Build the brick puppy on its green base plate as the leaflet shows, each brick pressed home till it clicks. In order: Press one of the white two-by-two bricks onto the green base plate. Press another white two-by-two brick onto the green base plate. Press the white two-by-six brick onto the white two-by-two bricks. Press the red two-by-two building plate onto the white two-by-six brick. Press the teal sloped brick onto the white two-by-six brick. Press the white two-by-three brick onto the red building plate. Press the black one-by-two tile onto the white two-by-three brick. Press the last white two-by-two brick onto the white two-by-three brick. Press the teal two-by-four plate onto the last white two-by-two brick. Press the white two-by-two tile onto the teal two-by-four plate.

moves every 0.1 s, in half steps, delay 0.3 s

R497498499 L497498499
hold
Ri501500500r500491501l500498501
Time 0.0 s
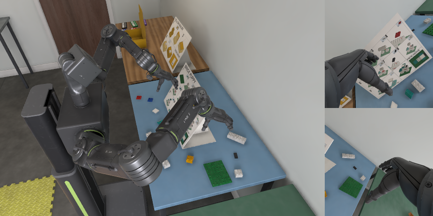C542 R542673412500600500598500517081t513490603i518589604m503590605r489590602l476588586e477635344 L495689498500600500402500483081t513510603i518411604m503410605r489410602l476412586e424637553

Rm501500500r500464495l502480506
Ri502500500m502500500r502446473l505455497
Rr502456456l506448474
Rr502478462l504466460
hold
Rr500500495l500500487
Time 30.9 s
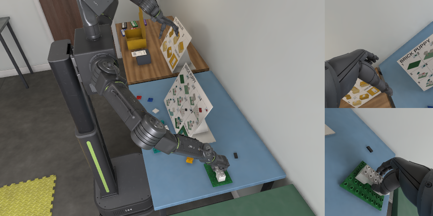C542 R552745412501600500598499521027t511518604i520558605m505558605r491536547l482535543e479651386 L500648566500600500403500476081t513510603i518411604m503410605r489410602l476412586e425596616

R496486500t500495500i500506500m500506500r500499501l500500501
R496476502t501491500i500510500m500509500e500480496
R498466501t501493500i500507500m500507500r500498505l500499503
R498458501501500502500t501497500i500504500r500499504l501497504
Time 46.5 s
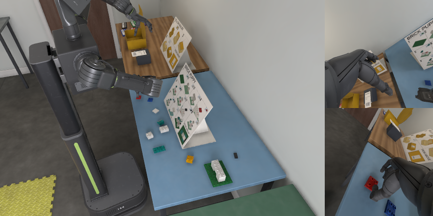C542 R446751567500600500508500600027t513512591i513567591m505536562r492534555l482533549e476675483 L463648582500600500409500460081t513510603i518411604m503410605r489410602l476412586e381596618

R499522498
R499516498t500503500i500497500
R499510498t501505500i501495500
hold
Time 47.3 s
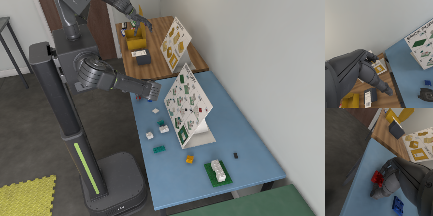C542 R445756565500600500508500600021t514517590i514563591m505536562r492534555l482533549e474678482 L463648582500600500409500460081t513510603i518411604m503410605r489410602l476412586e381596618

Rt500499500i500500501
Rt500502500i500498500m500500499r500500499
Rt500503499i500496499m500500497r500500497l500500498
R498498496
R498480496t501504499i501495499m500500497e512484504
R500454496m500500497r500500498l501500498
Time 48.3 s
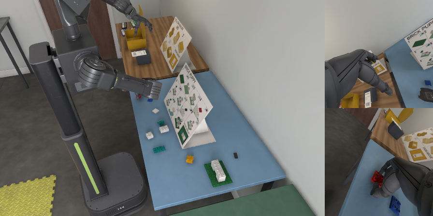C542 R445753565500600500508500600016t514519590i514558591m505536558r492534552l482533547e476677482 L463648582500600500408500460081t513510603i518411604m503410605r489410602l476412586e381596618

R553370423496522502500
R566384406496526502500
R577400391496530502500m500501499r500501499l500501499e547432388
R581416381496532502500e538434375
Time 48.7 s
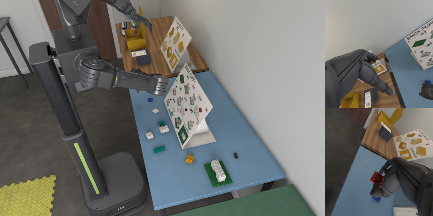C542 R450732559500600500516500599016t514519591i514559592m505536555r492533550l482533545e484667476 L463648582500600500408500460081t513510603i518411604m503410605r489410602l476412586e381596618

R587430374496534502500e525436365
R590440371496534502500
R592446370495534504500r499501499
R591450368495534504500
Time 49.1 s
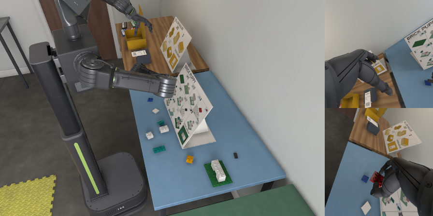C542 R462717542499600499531501595016t514519591i514559592m505537554r492534549l482534544e493657460 L463648582500600500408500460081t513510603i518411604m503410605r489410602l476412586e381596618

R593452367497534503500e470440350
R593452367496532502500
R593454367496532502500
R593452367496532502500
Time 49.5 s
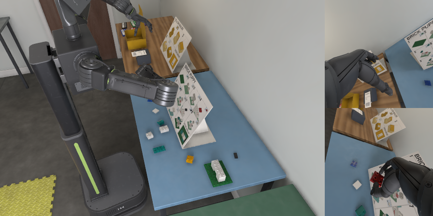C542 R476708522497600498548504588016t514519591i514559592m505537554r491535548l482534544e493648436 L463648581500600500408500460081t513510603i518411604m503410605r489410602l476412586e381596618

R593454367497532503500
R593452367497532503500
R593454367499530503500
R594452369499530503500
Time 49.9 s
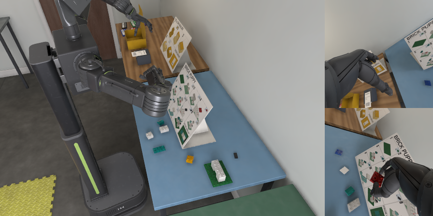C542 R491701502495600497562505578016t514519591i514559592m505537554r491535548l482534544e485639414 L463648581500600500408500460081t513510603i518411604m503410605r489410602l476412586e381596618

R592452370499530503500
R592452370499530503500
R591454368499530503500
R591454368496530502500
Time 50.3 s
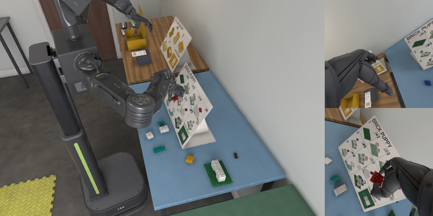C542 R506694481493600498574507567016t514519591i514559592m505537554r491535548l482534544e472635397 L463648581500600500408500460081t513510603i518411604m503410605r489410602l476412586e381596618

R591456368496532502500
R591460368499532503500
R593474367499532503500
R594492369499532503500
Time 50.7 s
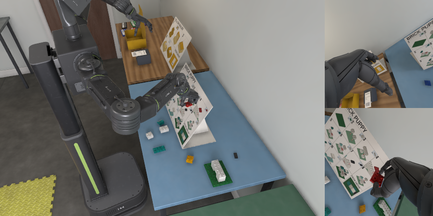C542 R521687460491600498584509554016t514519591i514558592m505537554r491535548l482534544e462633389 L463648581500600500408500460081t513510603i518411604m503410605r489410602l476412586e381596618

R590524375498530501500
R582558383498528501500
R569594403498524501500
R553624423498520501500e538512524
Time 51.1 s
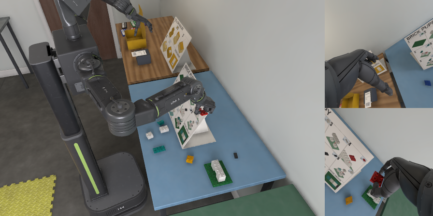C542 R536683440489599500592510538016t514519591i514558592m505537554r491535548l482534544e459632387 L463648581500600500409500460081t513510603i518411604m503410605r489410602l476412586e381596618

R538644444497514499500e544518530
R527656459497510499500e553524539
R517660472t499503499i501494498r500501500
R511660480497504497500
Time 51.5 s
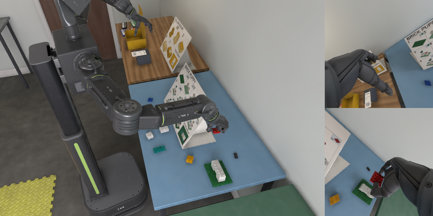C542 R547698425487599502596512527016t514519591i514558592m505537554r491535548l482534544e463634389 L463648581500600500409500460081t513510603i518411604m503410605r489410602l476412586e381596618

R506650487497504497500
R500636494
R497608499
R496582502
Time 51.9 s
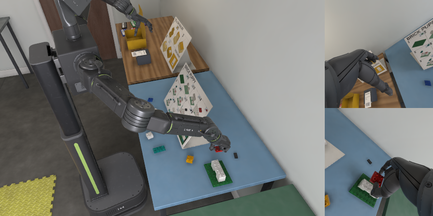C542 R551723420487599502596512523016t514519591i515558592m505537554r491536548l482534544e470638396 L463648581500600500409500460081t513510603i518411604m503410605r489410602l476412586e381596618

R496552502
hold
hold
hold
